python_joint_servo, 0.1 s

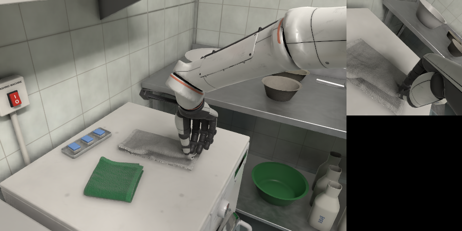R joints -24 17 104 -51 52 64, 639 178 46, -7 4 -100, 87 -48 -8, 0, tips 17 60 176, 24 73 178, 6 71 177, -18 70 173, -39 73 155. Torso joints 431. Camera -22 363 546, 85 -18 -49, -19 -98 2
arm.servo_j([-0.424, 0.305, 1.810, -0.892, 0.903, 1.109])
arm.gripper.move(0.000)
arm.move_thumb(0.017, 0.060, 0.176)
arm.move_index(0.024, 0.073, 0.178)
arm.move_middle(0.006, 0.071, 0.177)
arm.move_ring(-0.018, 0.070, 0.173)
arm.move_little(-0.039, 0.073, 0.155)
torso.move(0.431)

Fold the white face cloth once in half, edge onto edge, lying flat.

arm.servo_j([-0.449, 0.279, 1.836, -0.963, 0.909, 1.176])
arm.move_thumb(0.023, 0.053, 0.175)
arm.move_index(0.028, 0.084, 0.178)
arm.move_middle(0.006, 0.087, 0.179)
arm.move_ring(-0.018, 0.092, 0.173)
arm.move_little(-0.040, 0.093, 0.157)
